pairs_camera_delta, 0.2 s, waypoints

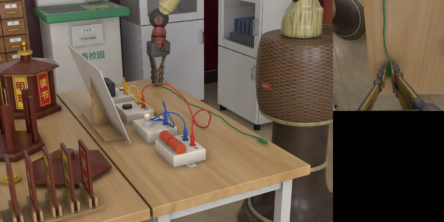R -38 -133 2118, -2 91 42, -88 18 -44, 12. Camera 1407, -3 -94 -35

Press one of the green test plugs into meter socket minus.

position x=+1 y=-2 z=-1 rotation rx=+0.0 ry=+0.4 rz=-0.3 grip=-11
